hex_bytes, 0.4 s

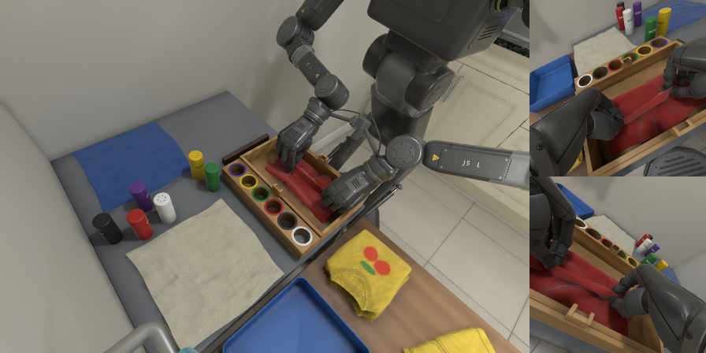R 122 576 502, -9 98 -15, -75 -17 -64, 0, tips 17 40 124, 23 51 126, 8 50 126, -13 47 122, -27 49 109. L 215 574 405, -8 94 34, 80 -14 58, 0, tips 15 -46 122, 18 -57 126, 4 -51 124, -12 -48 122, -26 -51 109. Base. Camera 608, 6 78 62, 100 -8 0

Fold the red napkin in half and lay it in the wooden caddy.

800800800800800800FFF800800800800800800800800800800800800800800800800800800800800800FFF800800800800800800800800800800800800800800800800800800
